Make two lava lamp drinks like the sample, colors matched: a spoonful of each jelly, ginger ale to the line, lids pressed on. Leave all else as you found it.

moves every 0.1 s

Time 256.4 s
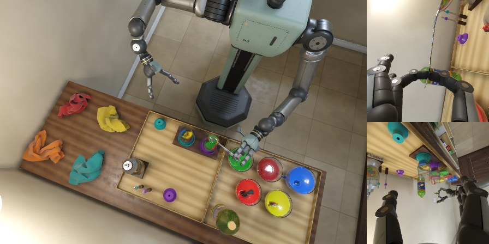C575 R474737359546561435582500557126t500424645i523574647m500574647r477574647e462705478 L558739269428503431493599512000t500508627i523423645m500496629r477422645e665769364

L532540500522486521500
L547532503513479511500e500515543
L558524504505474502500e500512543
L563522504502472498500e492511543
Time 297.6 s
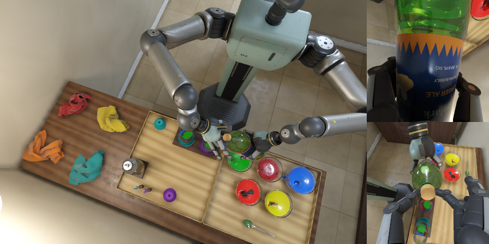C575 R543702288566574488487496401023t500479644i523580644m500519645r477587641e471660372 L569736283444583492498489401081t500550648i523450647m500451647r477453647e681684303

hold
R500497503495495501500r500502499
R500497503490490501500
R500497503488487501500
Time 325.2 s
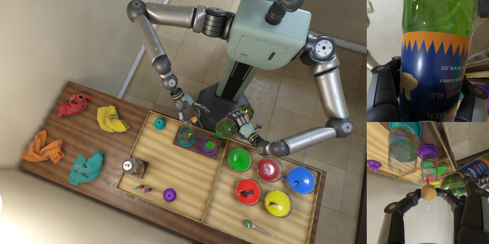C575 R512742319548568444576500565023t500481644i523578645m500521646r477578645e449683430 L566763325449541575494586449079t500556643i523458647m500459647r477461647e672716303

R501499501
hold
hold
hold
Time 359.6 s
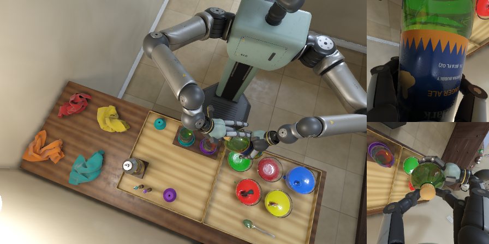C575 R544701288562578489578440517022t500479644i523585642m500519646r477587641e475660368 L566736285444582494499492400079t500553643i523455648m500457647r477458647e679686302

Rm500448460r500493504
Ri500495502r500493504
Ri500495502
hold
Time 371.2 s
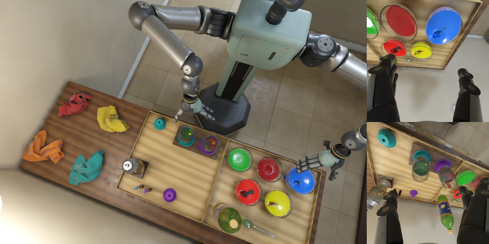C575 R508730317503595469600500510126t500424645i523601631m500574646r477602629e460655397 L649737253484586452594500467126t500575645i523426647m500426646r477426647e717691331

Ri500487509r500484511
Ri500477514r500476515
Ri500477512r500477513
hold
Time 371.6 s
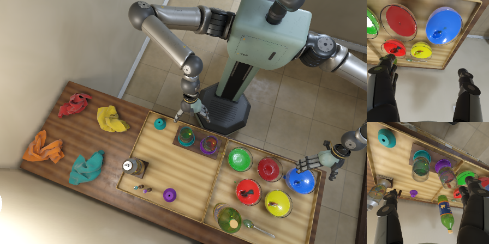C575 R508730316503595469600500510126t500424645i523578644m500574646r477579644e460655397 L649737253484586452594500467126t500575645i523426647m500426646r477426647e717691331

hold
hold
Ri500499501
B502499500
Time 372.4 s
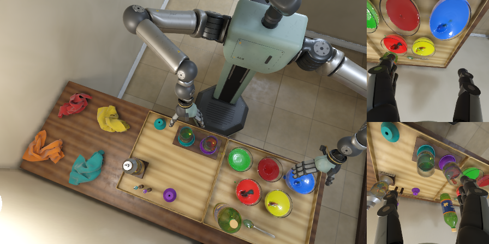C575 R503729311503595469600500509126t500424645i523574647m500574646r477574647e454655390 L644736248483586452594500467126t500575645i523426647m500426646r477426647e710691323

B545479500
B542481500
B535484500
B523490500
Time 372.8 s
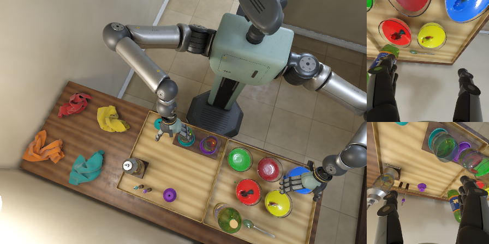C575 R486730293504595470600499510126t500424645i523574647m500574646r477574647e440655376 L627737230484587453594500467126t500575645i523426647m500426646r477426647e696691310

B510495500
hold
hold
hold
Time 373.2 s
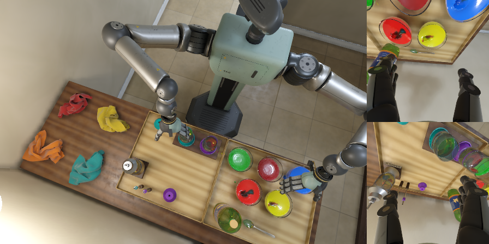C575 R486729294503595469600500510126t500424645i523574647m500574646r477574647e438655374 L627736231483586452594500467126t500575645i523426647m500426646r477426647e695691308

hold
hold
hold
hold
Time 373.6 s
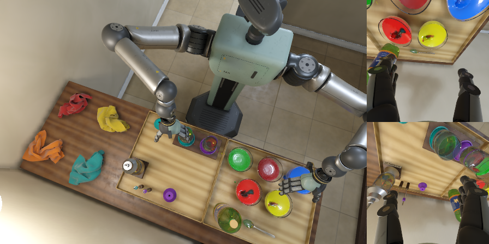C575 R485730293503595470600499509126t500424645i523574647m500574646r477574647e438655373 L627737230484587453594500467126t500575645i523426647m500426646r477426647e694691307

hold
hold
R496506507501503500500t500502500i500499500m500498500r500498500
R490516513503506499500t500505500i500495500m500495500r500495500
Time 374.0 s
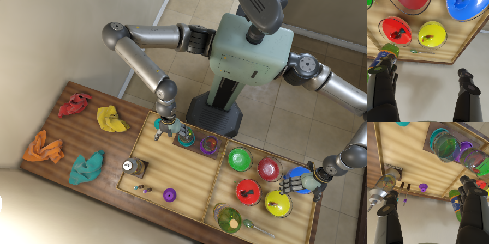C575 R485730294503595470600500508126t500425645i523574647m500573647r477573647e438655374 L627737230483586452594500467126t500575645i523426647m500426646r477426647e694691308

R482527523506511499500t500508500i500492500m500492500r500492500
R477535531508515499500t500510500i500490500m500490500r500491500
R474540536509516498500t500510500i500490500m500490500r500490500
R474541536508516498500t500508500i500490500m500489500r500489500e488521517
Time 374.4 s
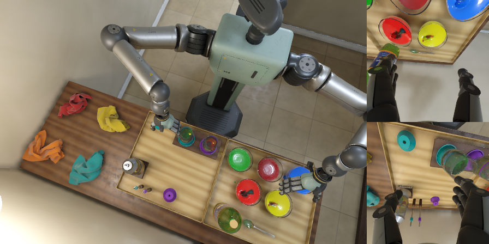C575 R475747308500598482599497485106t500436646i523561647m500560647r477561647e433663379 L627737230483586452594500467126t500575645i523426647m500426646r477426647e694691308

R474542536509517499500t500507499i500490500m500489500r500489500
R475541536509517499500t500506499i500489500m500489500r500489500
R474540535509517499500t500506499i500489500m500489500r500489500
R475538533508516499500t500507500i500489500m500488500r500489500
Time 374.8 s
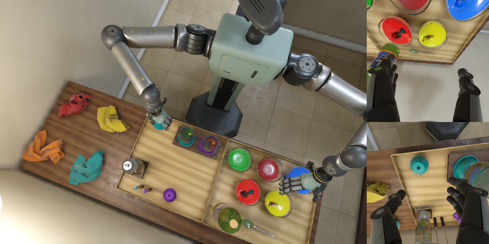C575 R464765324499600494592498460086t500443645i523548647m500547647r477548647e429673387 L627737230484586452594500467126t500575645i523426647m500426646r477426647e694691308

R481530526506512499500t500508500i500490500m500495500r500491500
R487520519504508499500t500509500i500496500m500495500r500496500
R494509509502504500500t500510500i500496500m500497500r500497500
Rt500506500i500500499m500500499r500500499
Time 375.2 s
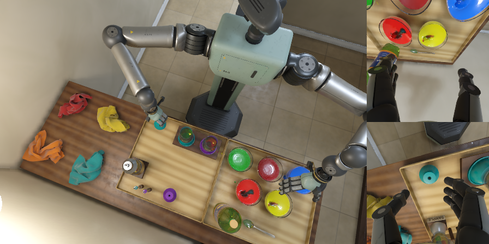C575 R460773330500600500587500451071t500452645i523541647m500541647r477541647e427679392 L627737230484586452594500467126t500575645i523426647m500426646r477426647e694691308

Rt500508499i500493499m500494499r500493499
Rt500499500i500499500m500499500r500499500
Rt500501499
Rt500503500i500501500m500500501r500500501
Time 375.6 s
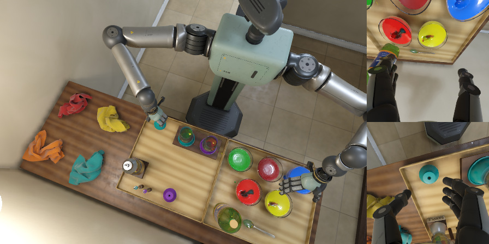C575 R460773330500600500587500451067t500455645i523539647m500540646r477539647e427679392 L627737230484586452594500467126t500575645i523426647m500426646r477426647e694691308

Ri500501500m500501500r500501500
Rt500503500
R500499500
hold
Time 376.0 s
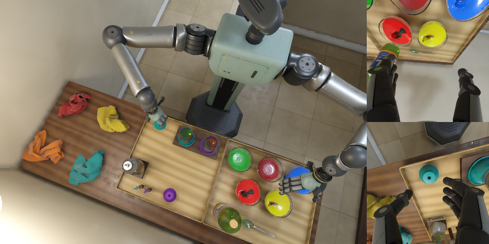C575 R460773330500600500587500451064t500458645i523539647m500540646r477540647e427679392 L627737230484586452594500467126t500575645i523426647m500426646r477426647e694691308

hold
hold
R500508502500498500500t500501500i500499500m500499500r500499500e501498496
R501518502500495500500t500508500i500496500m500496500r500496500
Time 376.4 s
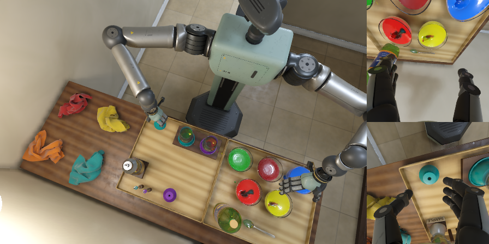C575 R460775330500600500588500453064t500458645i523539647m500540646r477540647e427679391 L627737230484586452594500467126t500575645i523426647m500426646r477426647e694691308

R503529500500491500500t500501500i500499500m500499500r500499500
R503538500500489500500t500507500i500496500m500496500r500496500
R502538501500491500500t500499500i500501500m500499500r500500499e499520489
R501531502500494500500r500501500e499521493
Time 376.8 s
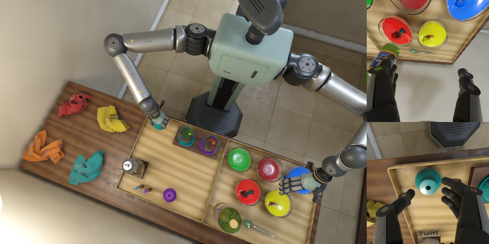C575 R461789330500600501593500464056t500463645i523537647m500537647r477537647e427684386 L627737230484586452594500467126t500575645i523426647m500426646r477426647e694691307

R501522502i500501500m500501500r500501500e499516496
R500512501t500498500e500510497
R501505501e500507499
Re500502499
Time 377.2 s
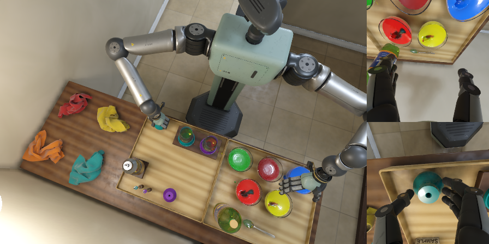C575 R461796330500600501594500467059t500461645i523538647m500538646r477538647e427689385 L627737230484586452594500467126t500575645i523426647m500426646r477426647e694691308

hold
Rt500502500i500498500m500498500r500498500
Rt500505500i500495500m500495500r500495500
hold
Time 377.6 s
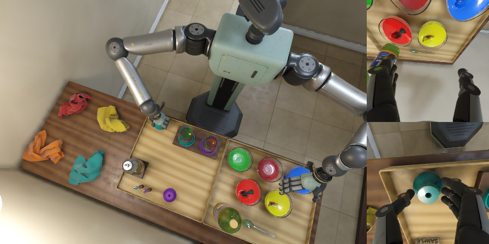C575 R461795330500600501594500467055t500463645i523535647m500535647r477535647e427689385 L627737230484586452594500467126t500575645i523426647m500426646r477426647e694691308

Rt500505500i500495500m500495500r500495500
Rt500505500i500495500m500495500r500495500
Rt500505500i500495500m500495500r500495500
Rt500505500i500495500m500495500r500495500
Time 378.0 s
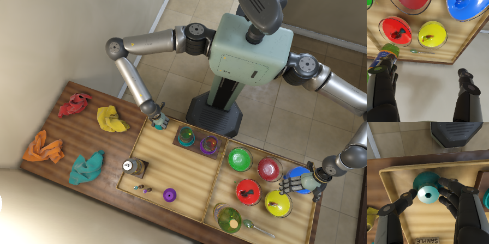C575 R461795330500600501594500467044t500468645i523530647m500530647r477530647e427689385 L627737230484586452594500467126t500575645i523426647m500426646r477426647e694691308

Rt500505500i500495500m500495500r500495500
Rt500505500i500495500m500495500r500495500
Rt500500499i500495500m500501500r500495500
Rt500499500i500495500r500495500
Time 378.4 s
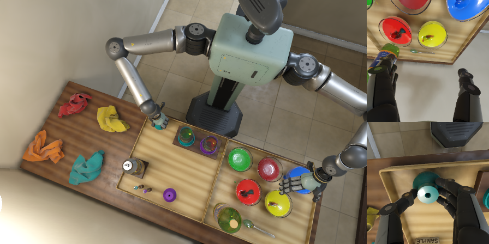C575 R461795330500600501594500467042t500470645i523524647m500529647r477524647e427689385 L627737230484586452594500467126t500575645i523426647m500426646r477426647e694691308

Ri500495500r500495500
Ri500495500m500499500r500495500
Ri500495500r500495500
Ri500495500r500495500
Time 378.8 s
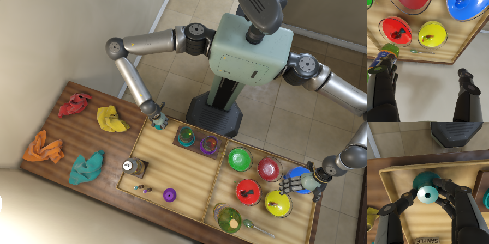C575 R461795330500600501594500467043t500469645i523519647m500529647r477519647e427689385 L627737230484586452594500467126t500575645i523426647m500426646r477426647e694691308

Ri500495500r500498500
Ri500494500r500501500
Ri500494500r500501500
Ri500493500
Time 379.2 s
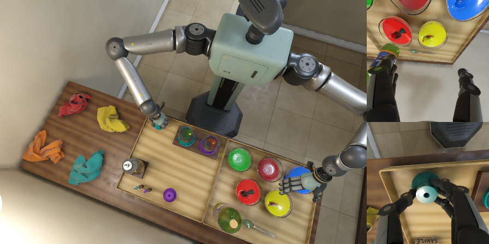C575 R461795330500600501594500467044t500467645i523516648m500529647r477519647e427689385 L627737230484586452594500467126t500575645i523426647m500426646r477426647e694691308

Ri500492499
Ri500491499
Rt500501500
Ri500490498
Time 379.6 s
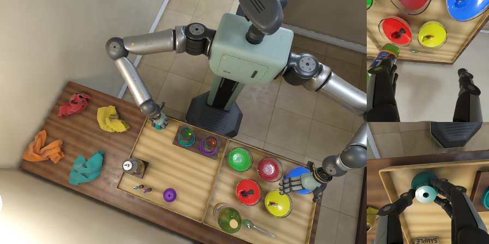C575 R462795330501600501594500467045t500466646i523514649m500529647r477519647e427689385 L627737230484586452594500467126t500575645i523426647m500426646r477426647e694691308

Rt500508498i500491497m500496499r500496499
Rt500525492i500484493m500487497r500488496
Rt500539483i500476488m500480494r500481492
Rt500542480i500472486m500481494r500481492
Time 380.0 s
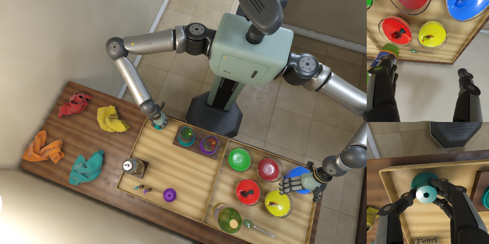C575 R461795330501600501594499467037t500469644i523514648m500525646r477514645e427689385 L627737230484586452594500467126t500575645i523426647m500426646r477426647e694691308

Ri500470485m500480493
Ri500472486
Rm500479493r500482492
hold
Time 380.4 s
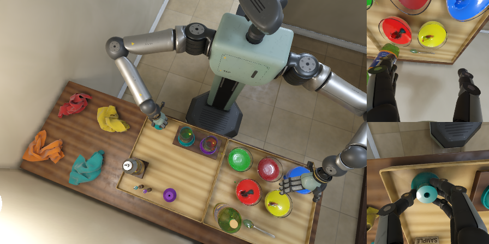C575 R461795330501600501594499467037t500470644i523513648m500525646r477514645e427689385 L627737230483586452594500467126t500575645i523426647m500426646r477426647e694691307

R499502501
R499497501
R499489501
R502476500499499501500t500537484i500475488m500479493r500483493
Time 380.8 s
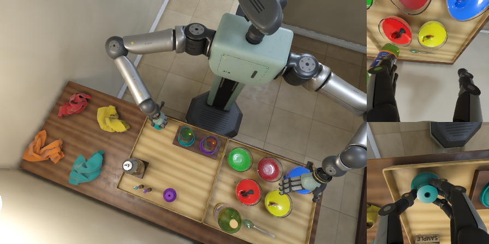C575 R461792330501600501594500467037t500471644i523512648m500525646r477514645e427688386 L627737230484586452594500467126t500575645i523426647m500426646r477426647e694691307

R506464498499497501500t500531488i500478490m500482494r500485495
R513456495500494500500t500528490i500480491m500484495r500487495
R519451492501491500500t500530489i500479491m500483495r500486495e505476486
R523448488501489500500t500534486i500477489m500480493r500484493e509464480
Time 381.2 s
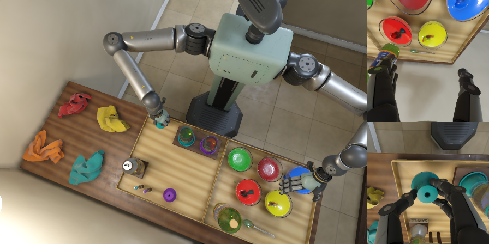C575 R467772327500600500597500477037t500470644i523512648m500526647r477514646e427681385 L627737230484586452594500467126t500575645i523426647m500426646r477426647e694691308

R525447487500488500500t500537483i500475488m500478492r500482492e513455480
R526448488500488499500t500539482i500473487m500477492r500481492e517451483
R526448488501488499500m500477491e519453484
R527452488501488500500i500474487e522458482
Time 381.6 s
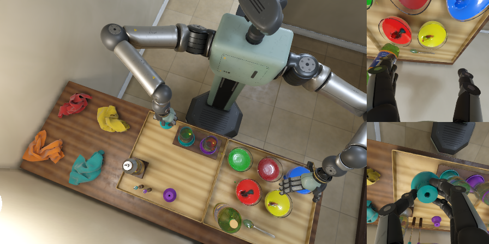C575 R478750320500600501600500494037t500471644i523512648m500525647r477514646e434661378 L627737230484586452594500467126t500575645i523426647m500426646r477426647e694691308

R531460485500488500500e525462479
R539475480500488499500e527470470
R545489477500488499500e529481461
R542501479500490499500e527491461
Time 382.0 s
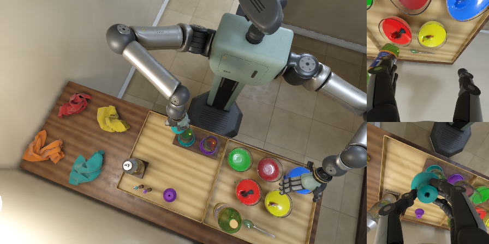C575 R495741311500600501599500512037t500471644i523512648m500525647r477514646e445648365 L627737230484586452594500467126t500575645i523426647m500426646r477426647e694691308

R534508483500492499500
R520511492500495499500
R507511498
R499507502t500536484i500475488m500478492r500482492
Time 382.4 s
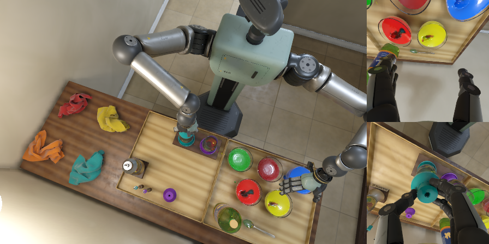C575 R503745307501600502598499518037t500471644i523512648m500525647r477514646e451648355 L627737230483586452594500467126t500575645i523426647m500426646r477426647e694691308

Rt500531488i500478490m500481493r500485494
Rt500527490i500480491m500483494r500487495
R500499501
hold
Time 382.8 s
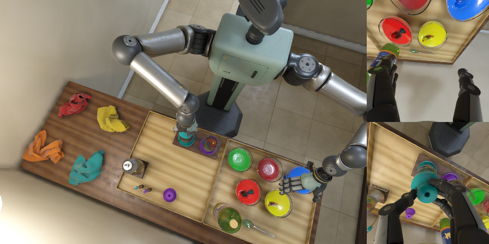C575 R502746307501600501598499518037t500470644i523512648m500525647r477514646e451649355 L627737230484586452594500467126t500575645i523426647m500426646r477426647e694691308

R499501501500500498500
R498504500500500496500
R497506500501500495500
R497508500501500495500
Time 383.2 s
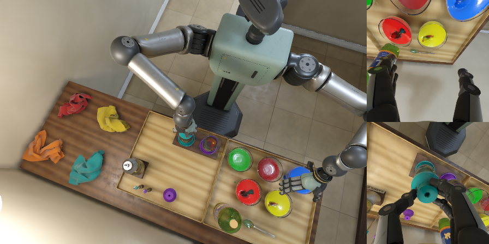C575 R502748307506600502598493518037t500470644i523512648m500525647r477514646e449651356 L627737230484586452594500467126t500575645i523426647m500426646r477426647e694691308

R499508500
R500507501
R500506502
R500504502
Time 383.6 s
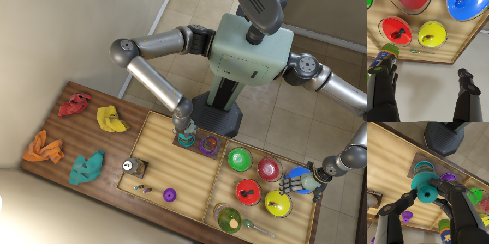C575 R502751306508600502598492518037t500470644i523512648m500525647r477514646e447654356 L627737230483586452594500467126t500575645i523426647m500426646r477426647e694691308

hold
R499500501
hold
hold
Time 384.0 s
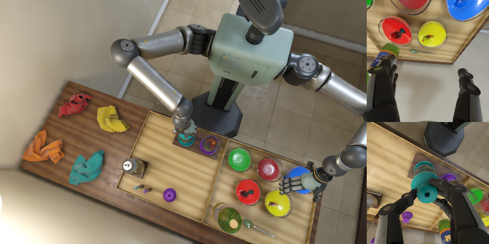C575 R502751306508600503598492518037t500470644i523512648m500525647r477514646e447654356 L627737230483586452594500467126t500575645i523426647m500426646r477426647e694691308

R499502501t500533487i500477490m500479492r500484493
R499505501t500528490i500480491m500482493r500487494
R499509502t500531488i500478490m500480492r500485493
R499512502t500535485i500476489m500478491r500483492
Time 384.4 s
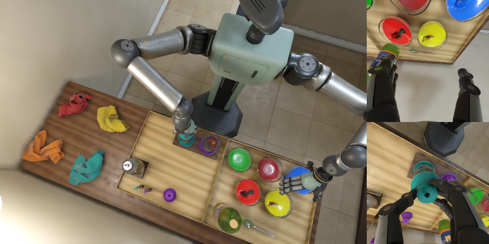C575 R502752306508600503598492518037t500470644i523512647m500525646r477514645e447654355 L627737230483586452594500467126t500575645i523426647m500426646r477426647e694691308

R499514501t500539481i500474487m500479493r500482492
R498515501i500474488
R498515502m500480493
hold
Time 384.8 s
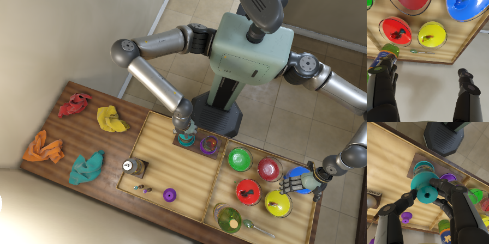C575 R502752306508600503598491518037t500470644i523513647m500525646r477514645e447655355 L627737231483586452594500467126t500575645i523426647m500426646r477426647e694691307

R498513502
R498511502
R498506502
R499501502e501497501
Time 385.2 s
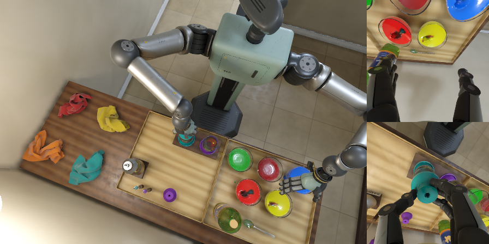C575 R502752306509600503598491518037t500471643i523513647m500525646r477514646e447655355 L627737230483586452594500467126t500575645i523426647m500426646r477426647e694691307

R499498502
R499495502
R500494502t500537483i500474488m500480493r500482492
R500494502
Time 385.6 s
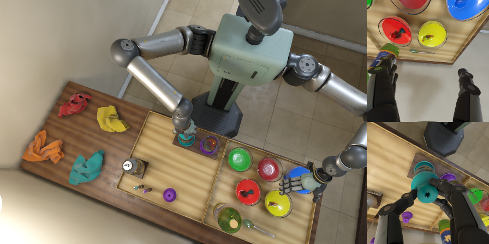C575 R502751306508600503598491518037t500471643i523512648m500525646r477514646e448653356 L627737230484586452594500467126t500575645i523426647m500426646r477426647e694691308

Rt500539482i500473487m500479493r500481492
hold
hold
hold
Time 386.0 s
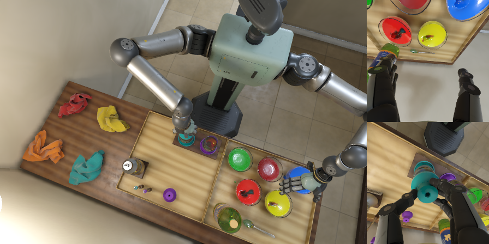C575 R502750306508600502598492518037t500471643i523513648m500526647r477514646e447653356 L627737230484586452594500467126t500575645i523426647m500426646r477426647e694691308

hold
hold
hold
R499500502
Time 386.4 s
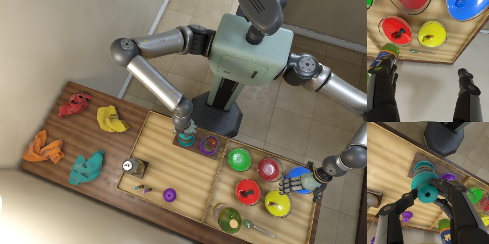C575 R502750306508600502598492518037t500471643i523513648m500526647r477514646e447653356 L627737230484586452594500467126t500575645i523426647m500426646r477426647e694691308

R499501502
R500502501
R500502501t500530488i500479490m500483494r500485493
Rt500511497i500493497m500494498r500495498
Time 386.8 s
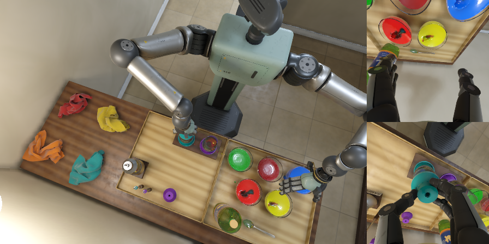C575 R502752306508600503598491518037t500471644i523513648m500526647r477514646e447654356 L627737230484586452594500467126t500575645i523426647m500426646r477426647e694691308

Rt500499500i500501500m500501500r500501500
hold
Rm500501500r500501500
Rt500500499i500501500r500501500
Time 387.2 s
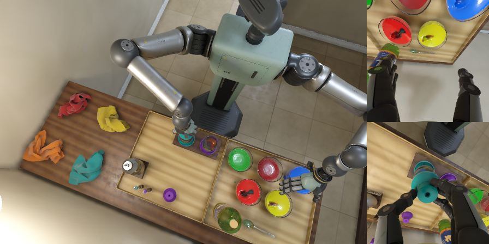C575 R502752306508600502598492518041t500469644i523515648m500528647r477516646e447654356 L627737230484586452594500467126t500575645i523426647m500426646r477426647e694691308

Rt500498500i500503500m500503500r500503500
Rt500493501i500508499m500506500r500510500
Rt500487501i500515498m500509500r500519500
Ri500516498r500519500
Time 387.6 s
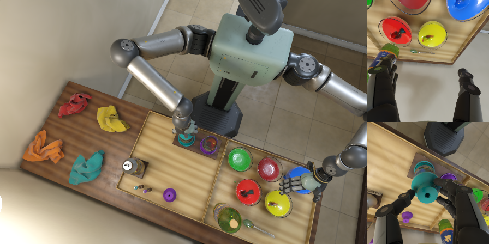C575 R502751306508600502598492518056t500461645i523524647m500534647r477529647e447654356 L627737230483586452594500467126t500575645i523426647m500426646r477426647e694691308

Rt500493501i500514499m500504500r500512500
Rt500499500i500509500m500501500r500504500
hold
Rt500503500m500499500
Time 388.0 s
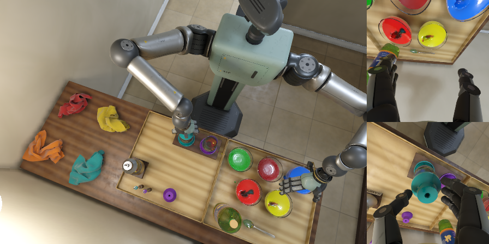C575 R502751306508600502598492518061t500457645i523535647m500537647r477536646e447654356 L627737230484586452594500467126t500575645i523426647m500426646r477426647e694691308

Rt500503500
Rt500503500
Rt500503500
R499498502t500503500
